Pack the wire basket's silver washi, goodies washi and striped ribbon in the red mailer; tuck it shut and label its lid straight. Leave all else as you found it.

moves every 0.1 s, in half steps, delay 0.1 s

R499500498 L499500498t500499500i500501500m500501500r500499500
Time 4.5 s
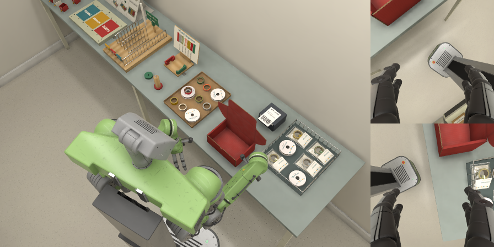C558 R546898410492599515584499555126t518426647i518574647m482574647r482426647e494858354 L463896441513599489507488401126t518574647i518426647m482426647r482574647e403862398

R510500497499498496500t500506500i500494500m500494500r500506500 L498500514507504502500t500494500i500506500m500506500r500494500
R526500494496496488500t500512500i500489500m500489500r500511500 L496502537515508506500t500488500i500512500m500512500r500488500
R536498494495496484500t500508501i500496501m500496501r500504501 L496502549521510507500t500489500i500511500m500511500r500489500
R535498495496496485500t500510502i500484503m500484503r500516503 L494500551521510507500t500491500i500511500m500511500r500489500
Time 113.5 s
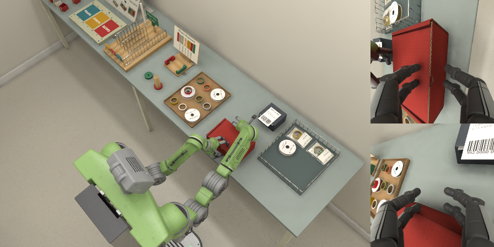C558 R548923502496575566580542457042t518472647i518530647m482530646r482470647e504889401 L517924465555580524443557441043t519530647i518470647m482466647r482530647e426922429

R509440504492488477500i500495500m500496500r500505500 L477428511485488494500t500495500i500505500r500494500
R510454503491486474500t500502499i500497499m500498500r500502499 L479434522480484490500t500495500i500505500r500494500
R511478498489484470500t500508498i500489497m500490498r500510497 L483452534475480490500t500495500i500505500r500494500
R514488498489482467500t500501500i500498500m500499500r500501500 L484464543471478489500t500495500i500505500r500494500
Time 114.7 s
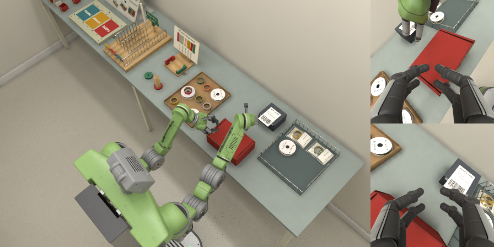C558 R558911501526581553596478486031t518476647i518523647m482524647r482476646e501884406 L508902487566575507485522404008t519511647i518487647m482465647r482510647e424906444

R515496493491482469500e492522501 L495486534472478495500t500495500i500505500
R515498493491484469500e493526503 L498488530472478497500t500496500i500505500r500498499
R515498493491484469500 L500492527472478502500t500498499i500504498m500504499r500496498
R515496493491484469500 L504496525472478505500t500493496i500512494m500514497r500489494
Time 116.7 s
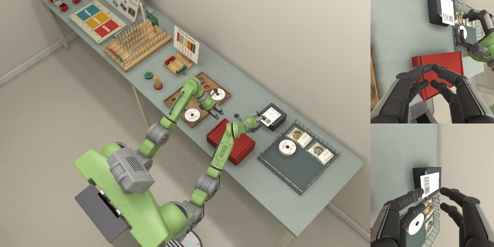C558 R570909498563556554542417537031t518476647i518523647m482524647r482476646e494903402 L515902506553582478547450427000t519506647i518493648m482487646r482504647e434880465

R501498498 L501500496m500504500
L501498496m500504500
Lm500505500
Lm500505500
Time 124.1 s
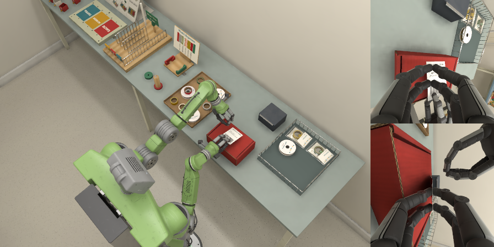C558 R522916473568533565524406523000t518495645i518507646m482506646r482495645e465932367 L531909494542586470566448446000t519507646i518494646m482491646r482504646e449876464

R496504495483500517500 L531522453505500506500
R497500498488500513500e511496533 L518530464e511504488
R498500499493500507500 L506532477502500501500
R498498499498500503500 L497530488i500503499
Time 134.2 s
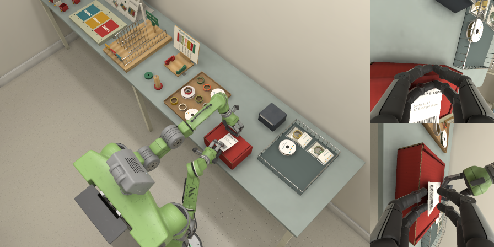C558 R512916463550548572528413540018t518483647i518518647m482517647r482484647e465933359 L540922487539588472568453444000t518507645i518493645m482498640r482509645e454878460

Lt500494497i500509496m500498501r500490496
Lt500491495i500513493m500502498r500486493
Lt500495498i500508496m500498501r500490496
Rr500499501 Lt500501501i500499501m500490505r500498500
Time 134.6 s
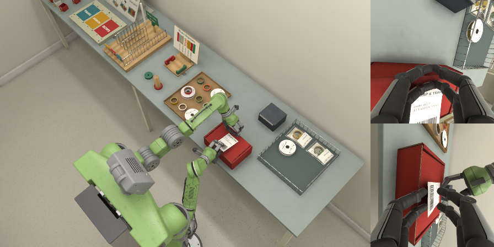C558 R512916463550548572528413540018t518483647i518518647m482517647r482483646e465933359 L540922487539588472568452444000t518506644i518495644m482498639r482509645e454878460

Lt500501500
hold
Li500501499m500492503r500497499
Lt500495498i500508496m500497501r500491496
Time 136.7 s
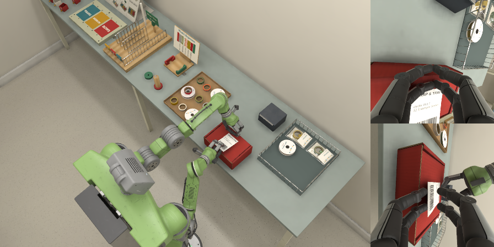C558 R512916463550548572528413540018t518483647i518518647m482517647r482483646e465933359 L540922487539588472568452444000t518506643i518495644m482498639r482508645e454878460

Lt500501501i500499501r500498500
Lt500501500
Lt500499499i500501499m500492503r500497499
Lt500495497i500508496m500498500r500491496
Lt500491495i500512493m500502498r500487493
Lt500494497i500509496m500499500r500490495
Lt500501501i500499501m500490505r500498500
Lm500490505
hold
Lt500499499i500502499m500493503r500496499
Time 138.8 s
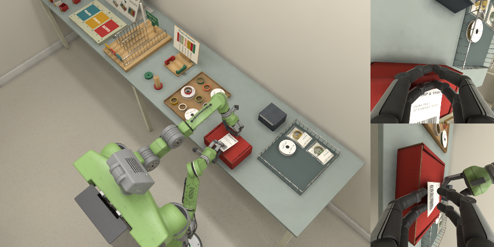C558 R512916463550548572528413540018t518483647i518518647m482517647r482482647e465933359 L540922487539588472568452444000t518506644i518495644m482498639r482508645e454878460

Li500499501r500498500
Rr500501500
Lm500491504
Lt500496498i500506497m500496502r500493497
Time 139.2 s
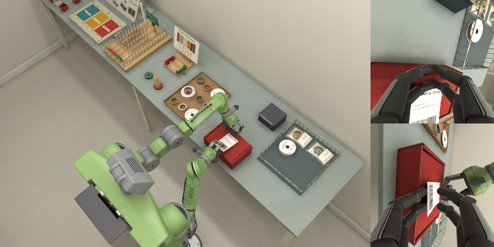C558 R512916463550548572528413540018t518483647i518518647m482517647r482483647e465933359 L540922487539588472568452444000t518508644i518493645m482497640r482509646e454878460

Lt500492496i500512493m500502499r500487493
Lt500493497i500510495m500500499r500489495
Lt500501501i500499501m500491505r500498500
L496510499m500490505
L497500500
L495486496t500499499i500501499m500492503r500497499
L489472487500502500500t500494497i500508496m500499500r500490495
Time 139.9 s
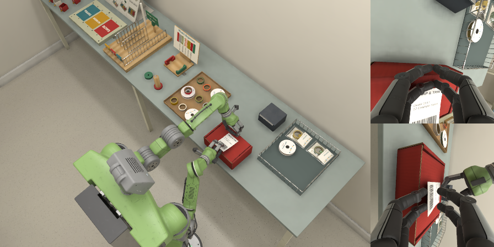C558 R513917463549549572528413540018t518483647i518518647m482517647r482483647e465933359 L540921488538588472568453444000t518508645i518493646m482494641r482508646e454878460

L480470476500506500500t500491496i500512493m500510496r500486493
L472484463501508498500t500494497i500510495m500509497r500490496
L474508461500508500500t500501501i500499501m500498502r500501502
L485524477
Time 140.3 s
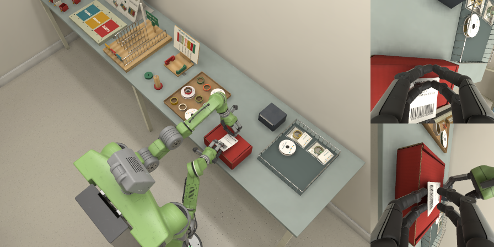C558 R512916463549549572528413540018t518483647i518518647m482517647r482483647e465933359 L536917482538588471566453441000t518506644i518495644m482492643r482504644e450880456

L495530494t500501500
Rr500501499 L498526499t500499499i500502499m500501499r500498499
R498500499 L498522499t500494497i500507496m500506497r500492495
R495500496 L500520497t500498499i500501500m500499501r500497498
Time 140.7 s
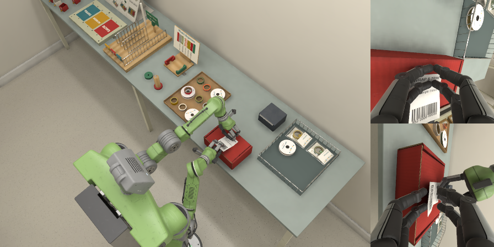C558 R512916463550548572528413540018t518483647i518518647m482517647r482483647e465933359 L534921480537588471565453440000t518508645i518496644m482494642r482506646e449882456

R493498493 Lt500499500i500497502m500496503r500499500
R489498487
R484498484
R481496482 Li500496502
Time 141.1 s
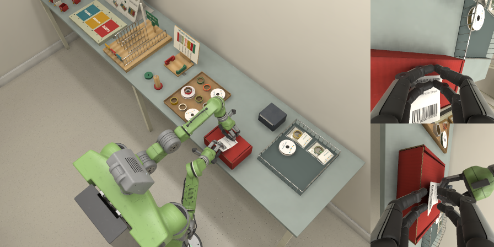C558 R511917462549548572528412540018t518483647i518518647m482517647r482482648e464933358 L534921480537588471565453441000t518509645i518497643m482495641r482508646e449882456

R481494482 Lt500498499
R487498488
R492500494r500499501
hold
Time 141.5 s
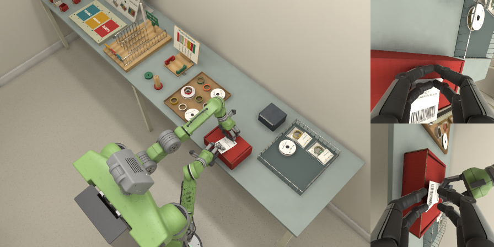C558 R507916459550548572528412540018t518483647i518518647m482517647r482484646e463934355 L535921480537588471565453440000t518510645i518497643m482495641r482508647e449882456

hold
hold
hold
hold
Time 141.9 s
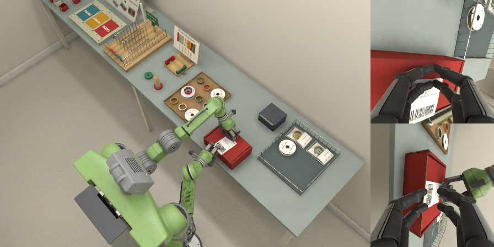C558 R507916459550548572528413540018t518483647i518518647m482517647r482483647e463934355 L535921480537588471565453440000t518510645i518497643m482495641r482508647e449882456

hold
Lt500499499
hold
Lr500496498
hold
hold
Lm500495503
Lt500498500
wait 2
Lt500498499
hold
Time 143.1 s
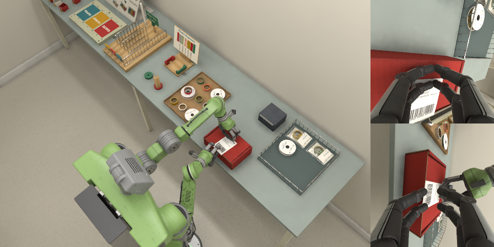C558 R507916459550548572528413540018t518483647i518518647m482517647r482483647e463934355 L535921480537588471565453440000t518510645i518497643m482496641r482508646e449882456

hold
hold
Lr500497499
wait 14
Lr500496498
hold
hold
Lm500496503
hold
hold
hold
hold
hold
hold
hold
hold
Lm500495503
hold
hold
Lr500497499
hold
hold
hold
hold
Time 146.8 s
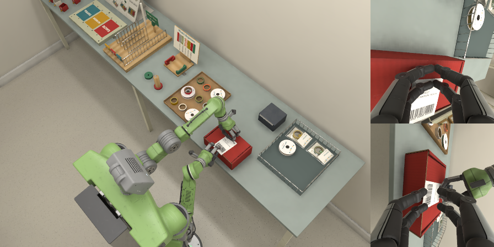C558 R507916459550548572528413540018t518483647i518518647m482517647r482483647e463934355 L534921480537588471565453440000t518510645i518497643m482496642r482508646e449882456

hold
hold
hold
hold
hold
hold
hold
hold
hold
hold
Lr500496498
hold
hold
Lr500496499
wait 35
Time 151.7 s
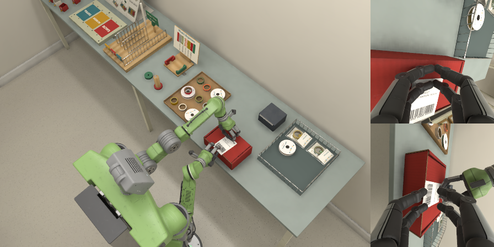C558 R507916459550548572528413540018t518483647i518518647m482517647r482483647e463934355 L535921480537588471565453440000t518510645i518497643m482496642r482508647e449882456

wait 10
R503500500496502502500t500496500i500503500m500504500r500496500
R503502500491506506500
R504506501486512512500i500503500m500503500
R504508501482516514500
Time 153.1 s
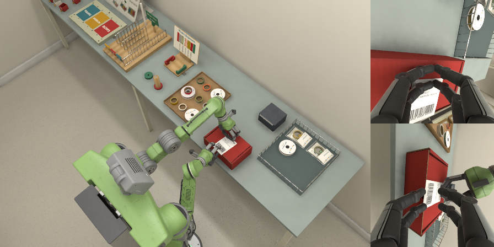C558 R508917459550555567534416543025t518479647i518520647m482521647r482479647e464931359 L535921480537588471565453440000t518510645i518497643m482496642r482508647e449882456

R507510500480518518500
R507510500479518519500
R509514504479518519500
R510520507479518519500
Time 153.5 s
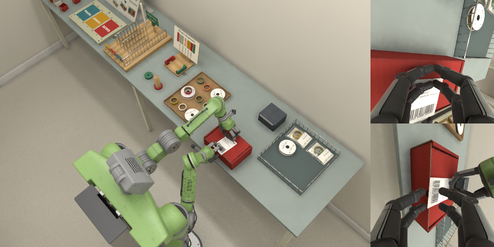C558 R509920459550571550551429550026t518479647i518521647m482521647r482479647e466925370 L535921480537588471565453440000t518510645i518497643m482496642r482508647e449882456

R511516508484514516500
R514510508490510510500
R511504505
R506502505
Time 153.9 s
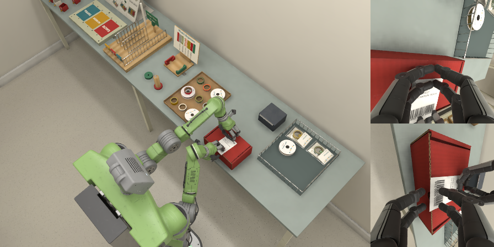C558 R512923460547579540560438551026t518479647i518521647m482521647r482479647e468920375 L535921480537588471565453440000t518510645i518497643m482496642r482508647e449882456

R503500502
hold
R500494500
R500490500
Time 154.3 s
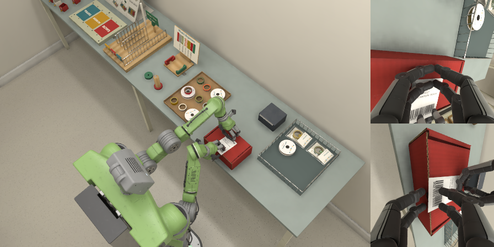C558 R512922461547579540560438551026t518479647i518521647m482521647r482479647e468920376 L535921480537588471565453440000t518510645i518497643m482496642r482508647e449882456

R500486500
R503486500499500502500
R503488500499502502500
R502488501500504500500
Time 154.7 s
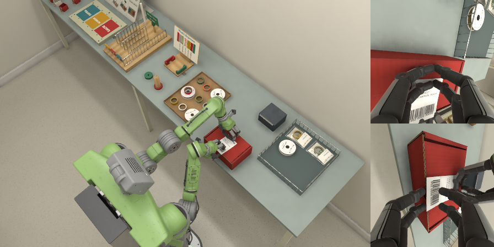C558 R512920461547579540560439551026t518479647i518521647m482521647r482479647e469918377 L535921480537588471565453440000t518510645i518497643m482496642r482508647e449882456

R503488502500506500500
R506490505500508500500
R508492506500508500500
R508496506500506500500
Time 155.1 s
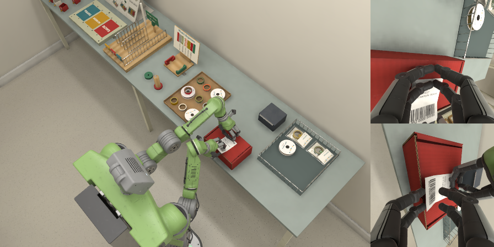C558 R513917462549579537563439548026t518479647i518521647m482521647r482479647e469916380 L535921480537588471565453440000t518510645i518497643m482496642r482508647e449882456

Lm500496502
R503500500
hold
hold
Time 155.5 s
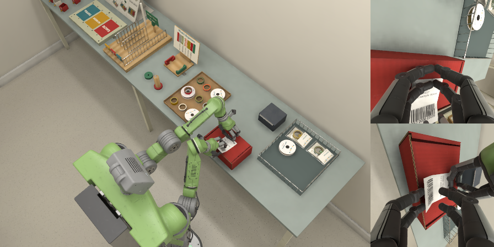C558 R514917462550579536564439547026t518479647i518521647m482521647r482479647e469915381 L535921480537588471565453440000t518510645i518497643m482496641r482508647e449882456

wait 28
Lr500495498
hold
hold
hold
hold
hold
hold
hold
hold
hold
hold
hold
hold
hold
hold
hold
hold
hold
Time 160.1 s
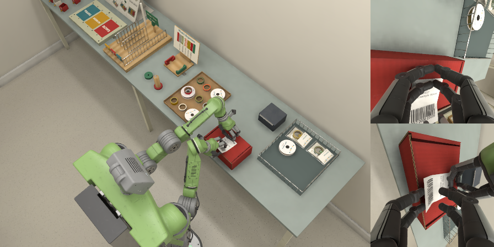C558 R514917462550579536564439547026t518479647i518521647m482521647r482479647e469915381 L535921480537588471565453440000t518510645i518497643m482496641r482508647e449882456

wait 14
Rt500505500i500495500m500494500r500506500 L500504497e502506501
Re500500503 L497490498e502508504
Rt500505500i500495500m500494500r500506500 L485474504m500497502
Rt500505500i500495500m500494500r500506500 L467464508t500497499i500501500m500502500r500494497
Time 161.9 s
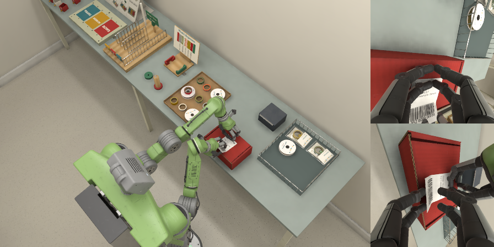C558 R515917463549579536564439547017t518483647i518517647m482516647r482484647e469916381 L534920480536588470565453441000t518509645i518494644m482492643r482506646e449882456

Rt500505500i500495500m500494500r500506500 L445474512t500492497i500509496m500509497r500489495
Rt500505500i500495500m500494500r500506500 L430492516t500490496i500513494m500513495r500486493
Rt500505500i500495500m500494500r500506500 L423502521500502500500t500494498i500508497m500508497r500491496
Rt500505500i500495500m500494500r500506500 L427506519t500500501i500500501m500500501r500499500
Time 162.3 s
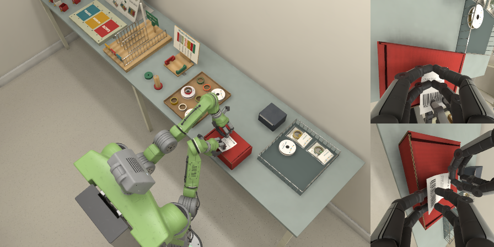C558 R514917462550579536564439547006t518490647i518511647m482510647r482490647e469915381 L522916484537588471565453441000t518506644i518495644m482493644r482504645e440884455

Rt500505500i500495500 L449518513t500501500m500499500
Ri500495500m500498499r500504499 L474530506
Rt501504498i500494497m500492496r500508496 L492528501
Rt501507496i500488494m500486493r500515493 L498518499t500495498i500507496m500507497r500493496
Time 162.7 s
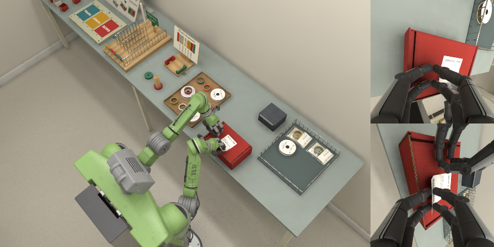C558 R515917463550579536564439547000t518494647i518508648m482507648r482493648e469915381 L513921487537588470565453440000t518508645i518494646m482491644r482505646e435887455

Rt500511494i500484491m500481490r500519490 L500510497t500490496i500512494m500512495r500487493
Rr500518491 Lt500497499i500502499m500502500r500496498
R502494501m500482491 Lt500499500i500498501m500498501r500499499
R503488502 Lt500499500
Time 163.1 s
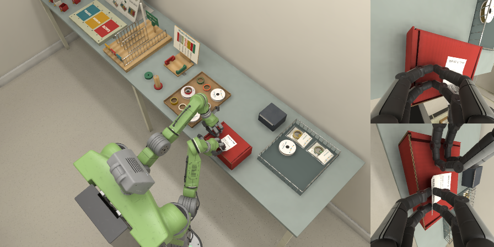C558 R515917463550579536564439547000t518495646i518507646m482506647r482494647e469915382 L512921487537588471565453440000t518508645i518496644m482493643r482505646e435887455

R508482503501500498500 Lt500499499r500498499
R513478507t500509495i500486493 Lt500499499
R514474508
R516472509
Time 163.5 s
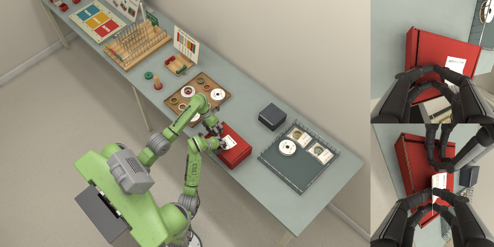C558 R517913464550578536563438546000t518495646i518506646m482506647r482495647e471912384 L512921487537588471565453440000t518509645i518495644m482493643r482506646e435887455

R515470511501500498500
R513466509
R513464507504500498500
R514468508
